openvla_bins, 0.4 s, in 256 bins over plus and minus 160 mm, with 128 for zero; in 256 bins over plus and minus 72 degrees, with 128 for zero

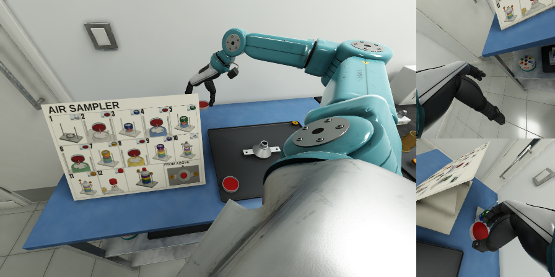R -25 -132 592, 1 70 71, -99 -11 12, 49, tips 15 12 124, 22 76 125, 4 75 125. L -353 368 297, 5 72 69, 79 39 -46, 96, tips 15 12 123, 21 -106 124, 4 -106 125. Base. Head -53 46. Camera 1361, 0 -70 -72

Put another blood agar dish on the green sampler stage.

63 102 148 128 145 145 89 128 128 128 128 128 128 128 128 128 128 128 128 128 128 128 255 128 128 128 128 128 128 128 128 128 128 128 128 128 128
